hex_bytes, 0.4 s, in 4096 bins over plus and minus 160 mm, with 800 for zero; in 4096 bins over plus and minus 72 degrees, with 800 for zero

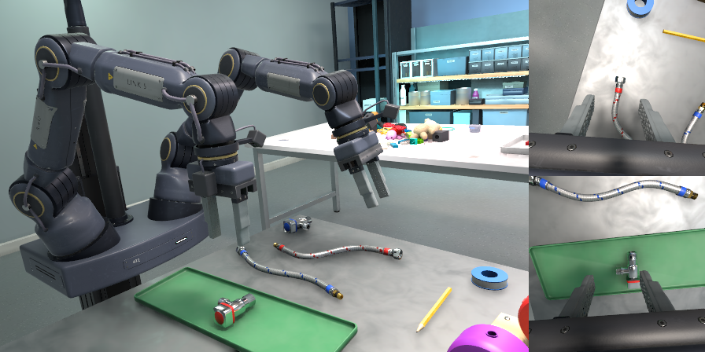R -87 251 634, 0 100 0, 76 0 -65, 56. L 194 258 769, 28 94 -20, -58 0 -82, 56. Camera 380, -3 24 97, 99 11 0

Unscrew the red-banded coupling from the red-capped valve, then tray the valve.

done
